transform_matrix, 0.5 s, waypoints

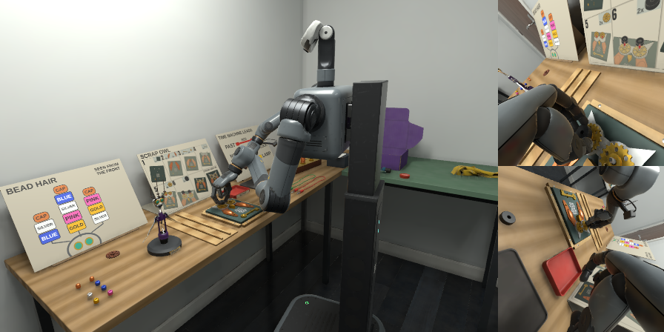R 520 -204 918, 44 1 -90, -8 100 -3, 29, tips 17 15 108, 27 77 109, 6 44 74, -13 40 67. L 462 122 859, 1 0 -100, -55 -84 -1, 18, tips 17 -30 123, 25 -64 124, 6 -64 124, -13 -42 57. Base. Camera -272 1169 1378, 47 -84 -28, -88 -48 -4
right matrix: -0.896 -0.080 0.436 0.520 -0.083 0.996 0.012 -0.204 -0.436 -0.026 -0.900 0.918; gripper: 0.029; thumb: 0.017 0.015 0.108; index: 0.027 0.077 0.109; middle: 0.006 0.044 0.074; ring: -0.013 0.040 0.067
left matrix: 0.836 -0.548 0.012 0.462 -0.548 -0.836 0.000 0.122 0.010 -0.007 -1.000 0.859; gripper: 0.018; thumb: 0.017 -0.030 0.123; index: 0.025 -0.064 0.124; middle: 0.006 -0.064 0.124; ring: -0.013 -0.042 0.057
base: 0.000 0.000 0.000

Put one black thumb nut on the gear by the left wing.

right matrix: -0.896 -0.080 0.436 0.520 -0.083 0.996 0.012 -0.204 -0.436 -0.026 -0.900 0.919; gripper: 0.028; index: 0.026 0.077 0.109; middle: 0.006 0.043 0.074; ring: -0.013 0.041 0.066
left matrix: 0.338 -0.941 0.009 0.460 -0.941 -0.339 -0.004 0.122 0.007 -0.007 -1.000 0.859; gripper: 0.003; thumb: 0.018 -0.040 0.120; index: 0.025 -0.059 0.123; middle: 0.006 -0.059 0.122; ring: -0.013 -0.041 0.058
